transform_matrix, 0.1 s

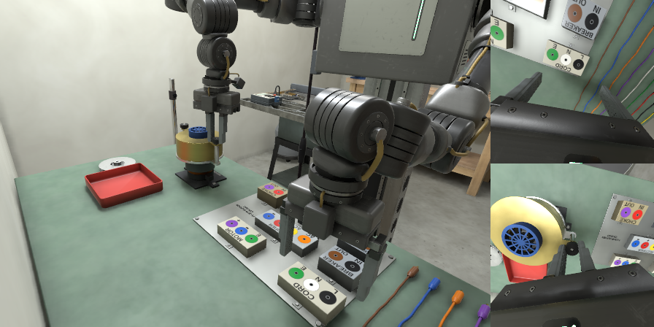R 463 -255 1010, 0 0 -100, -27 96 0, 23. L 640 153 959, 0 0 -100, 0 100 0, 110. Base. Camera 956 278 1253, -69 -60 -40, -67 74 3
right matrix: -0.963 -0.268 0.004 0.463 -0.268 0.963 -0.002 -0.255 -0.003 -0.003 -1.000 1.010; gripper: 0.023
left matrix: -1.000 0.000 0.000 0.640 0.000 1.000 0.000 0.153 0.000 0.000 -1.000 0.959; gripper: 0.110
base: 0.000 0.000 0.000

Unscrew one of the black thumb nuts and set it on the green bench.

right matrix: -0.833 -0.553 0.004 0.463 -0.553 0.833 -0.001 -0.255 -0.003 -0.003 -1.000 1.010; gripper: 0.000
